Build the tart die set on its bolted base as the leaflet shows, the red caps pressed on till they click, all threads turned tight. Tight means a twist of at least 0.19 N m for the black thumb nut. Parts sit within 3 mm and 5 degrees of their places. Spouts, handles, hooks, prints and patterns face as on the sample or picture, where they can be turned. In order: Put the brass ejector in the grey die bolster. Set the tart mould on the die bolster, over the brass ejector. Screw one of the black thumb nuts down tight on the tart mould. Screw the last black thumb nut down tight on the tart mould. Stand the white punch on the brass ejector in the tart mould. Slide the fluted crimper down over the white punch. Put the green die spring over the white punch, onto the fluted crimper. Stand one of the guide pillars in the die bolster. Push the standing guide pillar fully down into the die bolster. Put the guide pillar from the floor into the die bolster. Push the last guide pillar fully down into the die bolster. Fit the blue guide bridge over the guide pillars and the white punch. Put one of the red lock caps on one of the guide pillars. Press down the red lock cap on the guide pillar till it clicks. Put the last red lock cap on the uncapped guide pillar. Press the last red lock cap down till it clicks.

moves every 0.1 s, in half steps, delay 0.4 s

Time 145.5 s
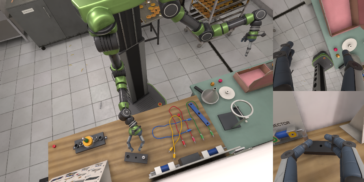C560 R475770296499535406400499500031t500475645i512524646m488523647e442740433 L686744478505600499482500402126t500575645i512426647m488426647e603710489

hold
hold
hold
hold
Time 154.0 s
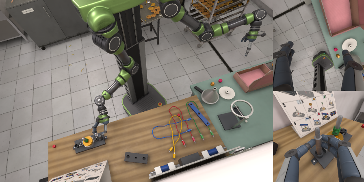C560 R404770321464538415408497538011t500485644i512513646m488513646e464736439 L686745478505600499482500402126t500575645i512426647m488426647e603710488

R498520501
R498522501
R500524500
R500526500
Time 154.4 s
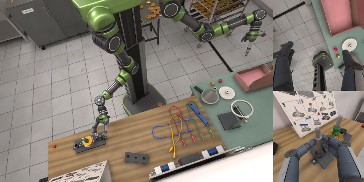C560 R404771321463538415408497538011t500485644i512514646m488513646e464736439 L686745478505600499482500402126t500575645i512426647m488426647e603710488

hold
hold
hold
R500526500
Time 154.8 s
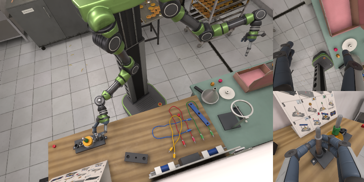C560 R404771321463537415408497538011t500486643i512514646m488513646e464736439 L686745478505600499482500402126t500575645i512426647m488426647e603710488

R500530500
hold
hold
hold
R499526498
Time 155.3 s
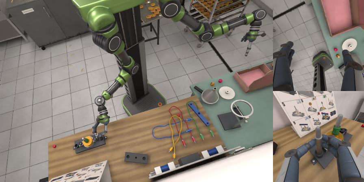C560 R404771321463537415408497538011t500486643i512514646m488514646e464736439 L686745478505600499482500402126t500575645i512426647m488426647e603710488

R499528498
R499532498
R499532498
R500534500
R500532500
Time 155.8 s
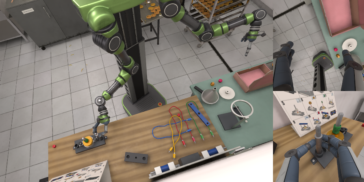C560 R404772321463537415408497538011t500486643i512514646m488514646e464736439 L686745478505600499482500402126t500575645i512426647m488426647e603710488

R500532500
R500530500
hold
hold
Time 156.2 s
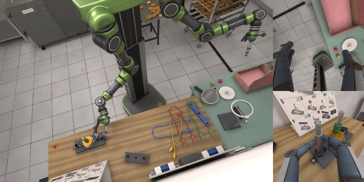C560 R404774321463538415408497538011t500486643i512514646m488514646e463737439 L686744478505600499482500402126t500575645i512426647m488426647e603710488

hold
hold
hold
R499518498
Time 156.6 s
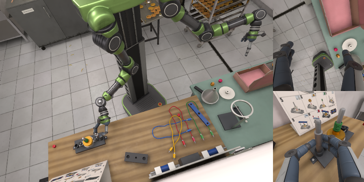C560 R405775321463537415408496538011t500486643i512514646m488514646e463737439 L686745478505600499482500402126t500575645i512426647m488426647e603710488

R499512498
R499508498
R499502498
hold
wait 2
